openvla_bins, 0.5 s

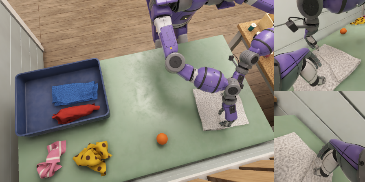R 474 146 1006, -11 40 91, 33 88 -34, 36, tips 15 21 124, 21 72 125, 4 72 125, -13 72 122. L 505 -4 1069, -29 43 86, 11 -87 47, 35, tips 15 -22 124, 21 -72 125, 4 -72 126, -12 -72 122. Base. Camera 1040, 1 -37 -93

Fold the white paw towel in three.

97 120 94 135 139 100 95 128 128 128 128 128 128 128 128 128 128 128 128 161 134 102 144 173 97 93 128 128 128 128 128 128 128 128 128 128 128 128 128 128 128
